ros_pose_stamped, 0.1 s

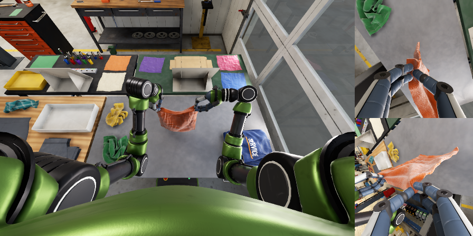R 462 -108 1260, 0 64 -77, -18 -76 -63, 0, tips 0 -7 145, 12 7 146, -12 1 146. L 481 107 1240, 0 0 -100, 85 -53 0, 0, tips 0 6 145, 12 -9 147, -12 -9 147. Base. Head 0 62. Camera 98 -1 1827, 47 0 -88, 0 -100 0
right_pose: {position: {x: 0.4621, y: -0.1080, z: 1.2596}, orientation: {x: -0.936, y: 0.083, z: 0.029, w: 0.340}}
right_gripper: {position: 0.0000}
right_thumb: {thumb_x: 0.0000, thumb_y: -0.0070, thumb_z: 0.1446}
right_index: {index_x: 0.0115, index_y: 0.0071, index_z: 0.1458}
right_middle: {middle_x: -0.0115, middle_y: 0.0011, middle_z: 0.1463}
left_pose: {position: {x: 0.4814, y: 0.1067, z: 1.2396}, orientation: {x: 0.876, y: 0.483, z: 0.001, w: 0.000}}
left_gripper: {position: 0.0000}
left_thumb: {thumb_x: 0.0000, thumb_y: 0.0060, thumb_z: 0.1451}
left_index: {index_x: 0.0115, index_y: -0.0095, index_z: 0.1468}
left_middle: {middle_x: -0.0115, middle_y: -0.0089, middle_z: 0.1465}
base: {forward: 0.0000, left: 0.0000, turn_left: 0.000}
head: {pan: 0.000, tilt: 1.083}

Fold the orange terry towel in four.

right_pose: {position: {x: 0.4622, y: -0.1080, z: 1.2598}, orientation: {x: -0.936, y: 0.083, z: 0.029, w: 0.340}}
right_thumb: {thumb_x: 0.0000, thumb_y: 0.0176, thumb_z: 0.1301}
right_index: {index_x: 0.0115, index_y: -0.0118, index_z: 0.1369}
right_middle: {middle_x: -0.0115, middle_y: -0.0179, middle_z: 0.1347}
left_pose: {position: {x: 0.4814, y: 0.1067, z: 1.2397}, orientation: {x: 0.876, y: 0.483, z: 0.001, w: 0.000}}
left_thumb: {thumb_x: 0.0000, thumb_y: -0.0189, thumb_z: 0.1302}
left_index: {index_x: 0.0115, index_y: 0.0103, index_z: 0.1373}
left_middle: {middle_x: -0.0115, middle_y: 0.0114, middle_z: 0.1363}
base: {forward: 0.0000, left: 0.0001, turn_left: 0.000}
head: {pan: 0.002, tilt: 1.083}
